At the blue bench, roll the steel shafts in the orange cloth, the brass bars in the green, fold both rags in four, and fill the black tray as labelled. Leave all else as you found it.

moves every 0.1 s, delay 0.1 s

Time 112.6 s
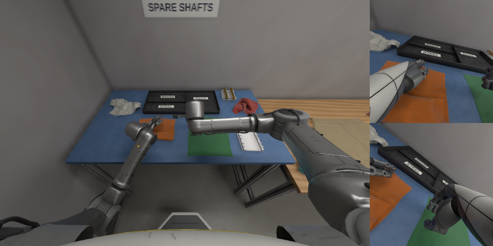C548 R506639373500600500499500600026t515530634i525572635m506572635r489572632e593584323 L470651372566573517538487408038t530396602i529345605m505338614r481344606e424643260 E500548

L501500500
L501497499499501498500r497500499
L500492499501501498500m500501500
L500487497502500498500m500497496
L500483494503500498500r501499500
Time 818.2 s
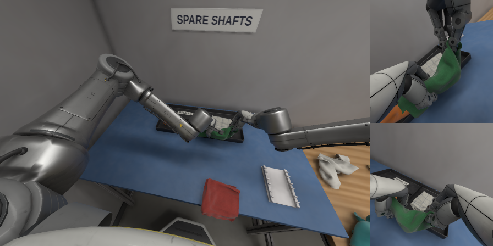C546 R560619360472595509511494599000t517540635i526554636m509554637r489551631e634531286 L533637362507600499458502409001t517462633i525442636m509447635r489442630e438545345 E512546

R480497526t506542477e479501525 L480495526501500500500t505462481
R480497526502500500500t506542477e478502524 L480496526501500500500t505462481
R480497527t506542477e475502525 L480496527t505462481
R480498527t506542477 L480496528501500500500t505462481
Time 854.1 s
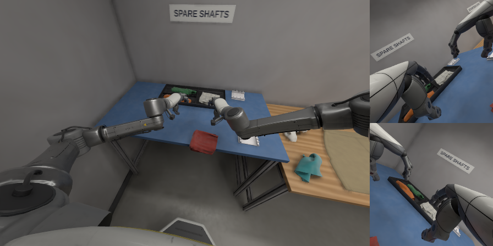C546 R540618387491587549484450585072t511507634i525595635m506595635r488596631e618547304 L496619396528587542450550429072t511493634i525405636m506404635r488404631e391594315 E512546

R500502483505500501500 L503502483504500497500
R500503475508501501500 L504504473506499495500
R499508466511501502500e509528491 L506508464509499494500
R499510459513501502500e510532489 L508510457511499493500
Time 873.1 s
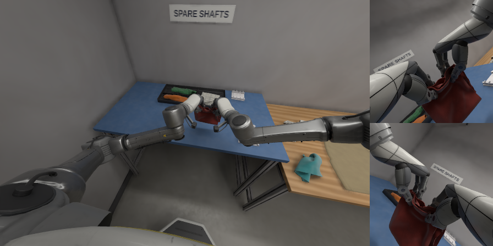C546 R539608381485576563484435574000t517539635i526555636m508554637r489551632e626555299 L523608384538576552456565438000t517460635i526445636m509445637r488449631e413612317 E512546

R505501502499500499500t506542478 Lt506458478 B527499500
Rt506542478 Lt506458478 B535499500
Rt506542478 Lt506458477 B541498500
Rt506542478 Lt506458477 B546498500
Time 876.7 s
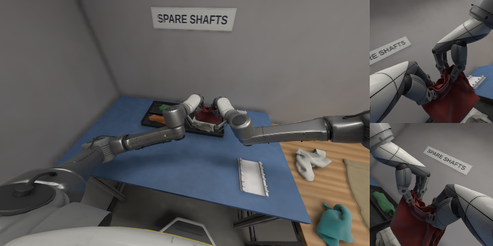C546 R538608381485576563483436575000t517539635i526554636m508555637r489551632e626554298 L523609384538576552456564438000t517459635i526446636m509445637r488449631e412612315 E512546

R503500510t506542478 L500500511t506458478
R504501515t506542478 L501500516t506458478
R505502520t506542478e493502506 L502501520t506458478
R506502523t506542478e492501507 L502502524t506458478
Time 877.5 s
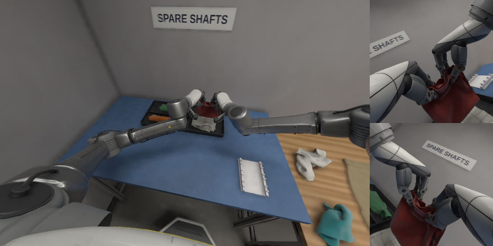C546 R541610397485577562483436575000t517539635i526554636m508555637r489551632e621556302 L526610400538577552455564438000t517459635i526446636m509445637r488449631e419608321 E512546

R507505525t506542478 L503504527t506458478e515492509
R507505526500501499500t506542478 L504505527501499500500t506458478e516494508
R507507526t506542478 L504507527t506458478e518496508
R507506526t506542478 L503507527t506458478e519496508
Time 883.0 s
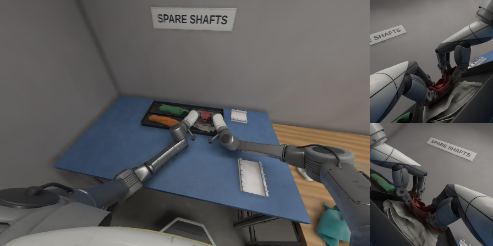C546 R541645397484567573486426565000t517539635i526554636m508555637r489551632e614593294 L525645400543567560461574446000t517459635i526445636m509445637r488449631e439638289 E512546

Rt506542478 Lt506458478
Rt506542478 Lt506458478
Rt506542478 Lt506458478
Rt506542478 Lt506458478
Rt504535483i494481490m498489493r500504500 L498498500t504465482i494519491m497511494r500496501
Rt500512494i498501499m499507499r500516502 Lt500488494i498499499m499493499r500487501
R501498499t497486499i501524501m499522499r500527501 Lt497515499i500477501m499480500r500476501
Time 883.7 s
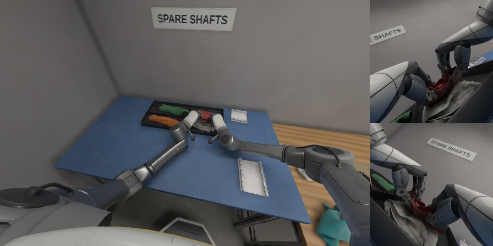C546 R541645397484567573486426565000t517540634i526555636m509555637r489554632e614593294 L525645400543567560461574446000t517460635i526446636m508445637r488446632e439638289 E512546

Rt496477500i501526500m499523500r500528500 Lt496525500i499473500m499476500r500475500
Rt495473502i499524499m498517499r500516498 Lt495527501i499475499m499482499r500484499
Rt498486500i498511498m499511499r500508499 Lt498513500i499488499m499488499r500489499
Rt499496500i499503499
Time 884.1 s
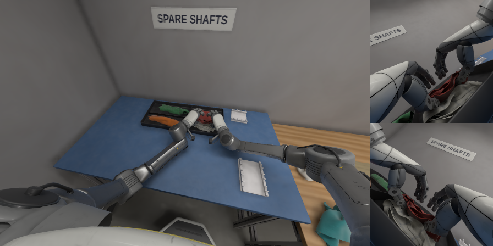C546 R541645397484567573486426565046t513518634i525583636m507579635r488583632e614593294 L525645400543567561461574446047t513482634i525417636m507420636r488420632e439638289 E512546

R499499499 Lm500497500
Rt500501500 Li500501500
hold
L500498499
R499498500 L500497500
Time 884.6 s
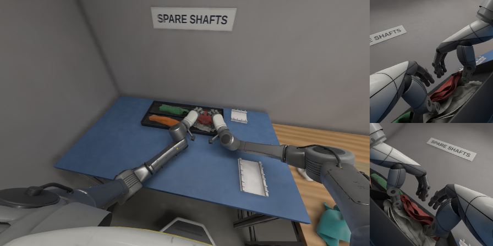C546 R541645397484567573486426565050t513517634i525584635m506584635r488585632e614593294 L525645400543567561461574446051t513483634i525416636m506416635r488415631e439638289 E512546

R499497500 L501497500
R499496500 L501497500
R499497500 L500497500
R499497500 L500497500
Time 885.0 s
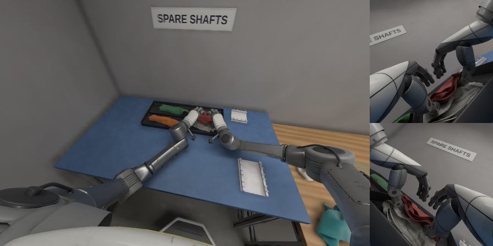C546 R541644397484567573486426565050t513517634i525584635m506584635r488585632e614593294 L525644401543567561461574446051t513483634i525416636m506416635r488415631e439638290 E512546

R499497500 L500497500
R499496500 L501497500
R499497501 L501497500
R499497501 L501497500
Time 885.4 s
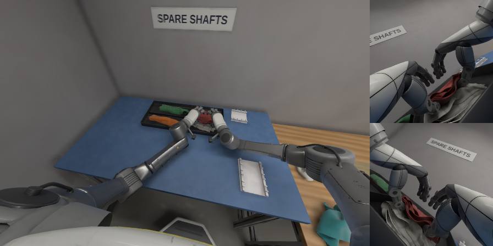C546 R541643398484567573486426565050t513517634i525584635m506584635r488585632e614593294 L526643401543567561461574446051t513483634i525416636m506416635r488415631e439637291 E512546

R499497500 L500497500
R499496500 L500496500
L501496500
R499497500
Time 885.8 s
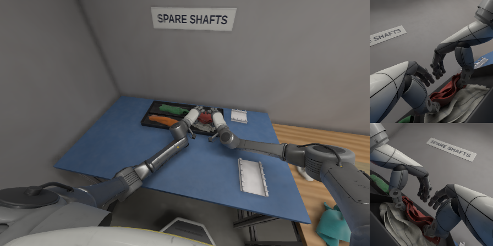C546 R541642399484567573486426565050t513517634i525584635m506584635r488585632e614592295 L526642402543567561461574446051t513483634i525416636m506416635r488415631e439637292 E512546

R499497500 L501497500
R499496501
R499497500 L500497499
R499497499 L500497498
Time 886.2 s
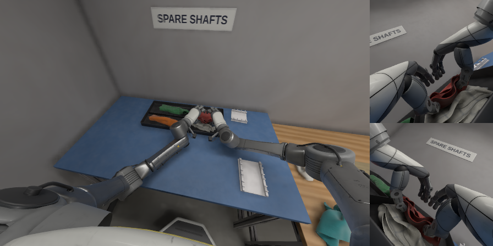C546 R540642399484567573486426565050t513517634i525584635m506584635r488585632e614592295 L527642402543567561461574446051t513483634i525416636m506416635r488415631e439637292 E512546

R499497496 L499497497
R499497493 L497497494499500500500
R499498491499500499500 L496498491
R500498489e504496499 L495498490e490499501
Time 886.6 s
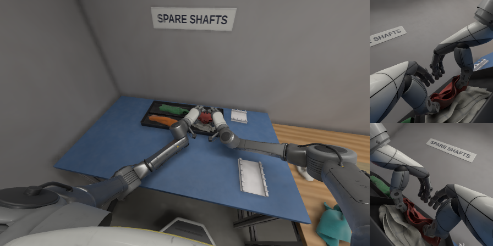C546 R540641397484567572486426565050t513517634i525584635m506584635r488585632e614592294 L526641400543568560461574445051t513483634i525416636m506416635r488415631e438636292 E512546

R500498489499500500500 L495499490499500501500e490498501
R499498489499500500500 L495498490e490498501
R499498489 L495498490e491499500
R500498489499500500500 L496498490499500500500e491499500
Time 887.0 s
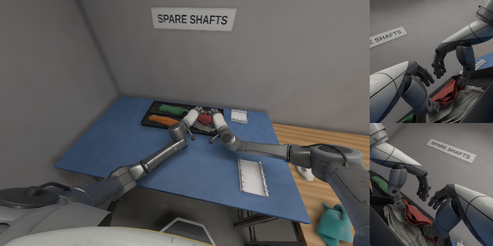C546 R540641393484568571485427567050t513517634i525584635m506584635r488585632e617590294 L524641397542568559460573444051t513483634i525416636m506416635r488415631e433636292 E512546

R501497489498500500500 L495496490499500501500
R500495489497499499500 L495494491498500502500
R500492489497500499500 L495492490497500502500
R500488489496500499500 L494489491496500502500
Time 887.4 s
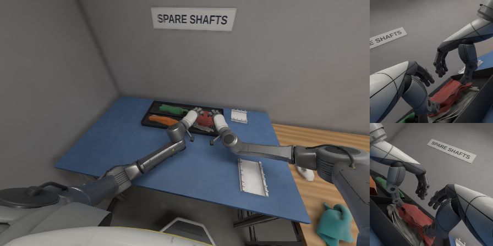C546 R541640389484571569484429569050t513517634i525584635m506584635r488585632e619589292 L523639393541570558459571443051t513483634i525416636m506416635r488415631e428635292 E512546

R500487490495500499500 L494487491496500503500
R501485490494500499500 L495485492496500504500
R503485491494500498500e508479503 L495485493495500504500
R503484492494500498500e507477504 L494483494495500504500
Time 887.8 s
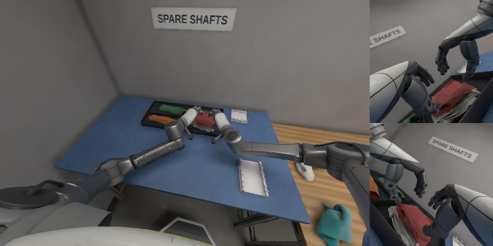C546 R542634385486576563483435575050t513518634i525584635m506584635r488585632e624582292 L520634389537576553456565438051t513483634i525416636m506416635r488415631e418628299 E512546

R504483494494500499500e506477504 L494483496495500504500
R503482495494500499500 L494482497495501504500
R504482496494500498500 L494482498495501504500
R504483496494500498500 L495483498495500503500
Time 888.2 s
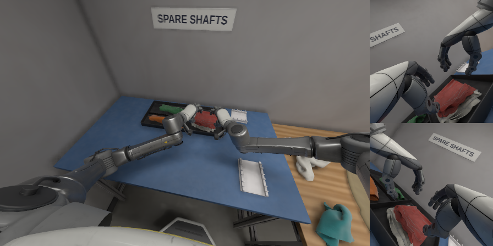C546 R543628383487582556482442580050t513518634i525584635m506584635r488585632e627572293 L518628388533582547452558434051t513483634i525416636m506416635r488415631e413620307 E512546

R504486497495500499500 L496485498496500503500
R502490497497500500500 L497489498497500502500
R501494498498500500500 L498494498498500501500
hold
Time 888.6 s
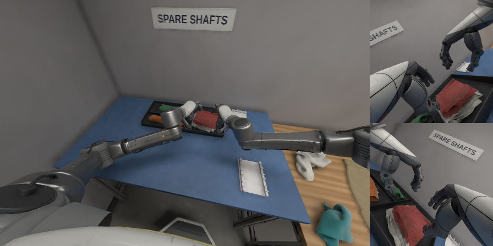C546 R545624382488585552482447583050t513518634i525584635m506584635r488585632e628567293 L516624387531585543451553431051t513483634i525416636m506416635r488415631e411615311 E512546

hold
R500499498t500499500i500501500r500501500 Li500499500
R501498496t499496500i500504500m500504500r500504500 L498498497t499503500i500496500m500496500r500496500
R503497492t499493500i500508500m500507500r500508500 L495497494t499507500i500493500m500493500r500493500
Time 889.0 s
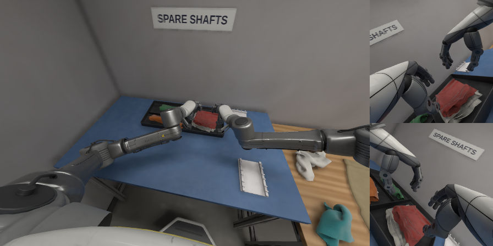C546 R545623381488585552482447583052t513516634i525585635m506585635r488586632e629566293 L516623387531585543451553431052t513484634i525415636m506415635r488414631e410615311 E512546

R505495486500501499500t498490500i500510500m500510500r500510500e506495495 L491495489500499501500t498509500i500490500m500490500r500490500
R508494480499502499500t498489500i500511500m500511500r500511500e509490493 L486493485499498501500t498511500i500489500m500489500r500490500
R511492474499503500500t498489500i500511500m500511500r500510500e512490489 L482492481499497501500t498511500i500489500m500489500r500489500e484495495
R513491471499503500500t498489500i500511500m500511500r500510499 L479492478499497501500t498511500i500490500m500489500r500489500e481495493
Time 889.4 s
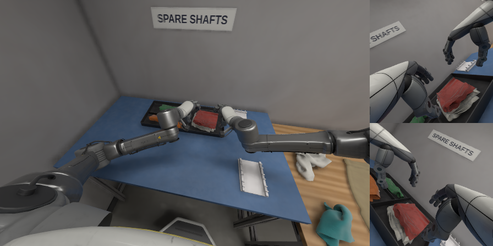C546 R548621374490585551483448584079t511504634i525599635m507599635r488599632e633563289 L511621382529585543452552429078t511496634i525402636m507402636r488401632e405614308 E512546

R514491469499502499500t498489500i500510500m500511500r500510499 L478491477499498501500t498511500i500490500m500489500r500489500e480496491
R514492468498502499500t498490499m500511500r500510500 L477491476498498501500t498510499i500493500m500489500r500491500e481497490
R514492468498503499500i500504500m500507500r500507500 L477492477498497501500i500494500r500493500e481496489
R515493469499503500500i500504499r500504500 L476493478499497501500i500496499
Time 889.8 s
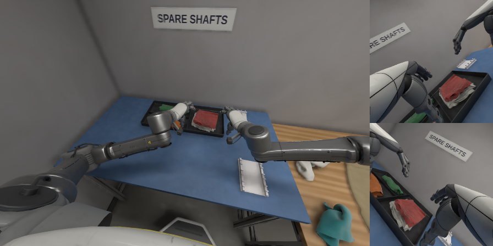C546 R554618363492586550486449585102t509491633i525609635m507611635r488611631e638560284 L503618374527586543454551427102t509508634i525391636m507389636r488390632e399613305 E512546

R516495469499503500500 L474495478499497501500
R516497468499504500500i500502500 L473496478499496501500
R516498468499504499500 L472497478499496501500
R517499469498504499500e513494478 L472498478499496501500
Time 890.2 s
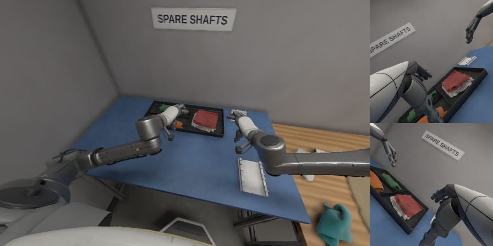C546 R561617351494587550490450586104t509490633i525613634m507612635r488613631e644559275 L493616365524587543457550424104t509510633i525391636m507387636r488387632e390613298 E512546

R517498469498504500500e511493478 L471499479499496501500
R517498469499504500500e511493477 L471499479499496501500
R517499469499504499500 L471498479499496501500
R516499471499503499500 L476498479499497501500e477484485
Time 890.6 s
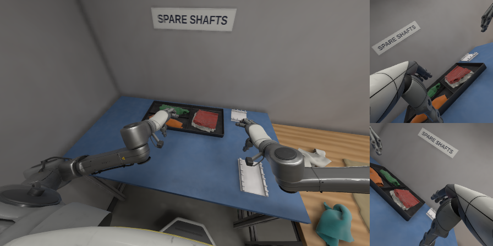C546 R569616337498588548495452587104t509490633i525613635m507613635r488613631e650556263 L479616355521588543462548421104t509510633i525391636m507387636r488387632e379610286 E512546

R512499479499502500500 L492497483500500501500e474451516
R507499487499502500500 L497499490500500501500e472414543
R504500493 L490501497499498500500e477395548
R503500494e499487503 L489502497498499500500e491399543
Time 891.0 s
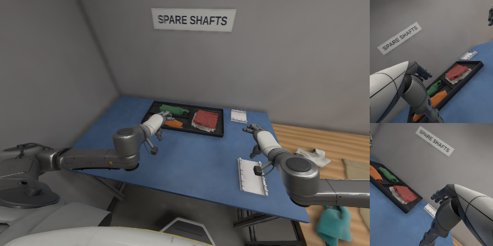C546 R573616331499588547497453588104t509490633i525613635m507613635r488613631e653555257 L476616351519588544463548421104t509510633i525391636m507387636r488387632e368582297 E512546

R503499492500501500500e497477509 L490500495498499500500e503410537
R504498490e494470515 L487498495498498500500e510419531
R504499491e490464521 L487497495e513431522
R504499493499501500500e489463522 L489497496499499501500e513450516
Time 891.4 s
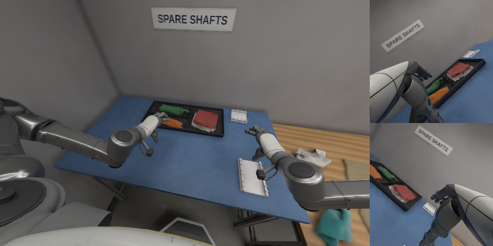C546 R574616328499588548498452588104t509490633i525613635m507613635r488613631e651544262 L471616349519588544465548420104t509510633i525391636m507387636r488387632e371551309 E512546

R503499496e492477514 Le509473510
hold
L500500499
hold
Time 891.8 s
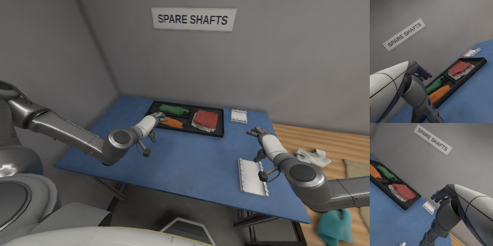C546 R575616327500588547499453588104t509490633i525613635m507613635r488613631e649538265 L470616348518588543465547419104t509510633i525391636m507387636r488387632e373544311 E512546

hold
hold
hold
hold
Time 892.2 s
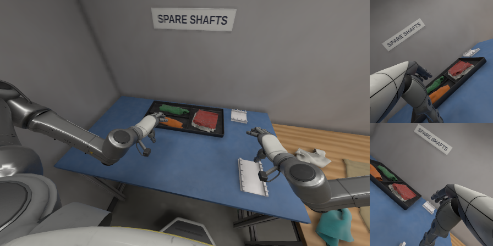C546 R575616327500588547499453588104t509490633i525613635m507613635r488613631e649538265 L470615348518588543465547419104t509510633i525391636m507387636r488387632e373544312 E512546

hold
hold
hold
hold
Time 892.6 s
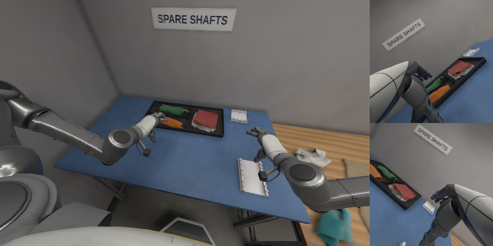C546 R575616327500588547499453588104t509490633i525613635m507613635r488613631e649538265 L470615348518588543465547419104t509510633i525391636m507387636r488387632e373544312 E512546

done
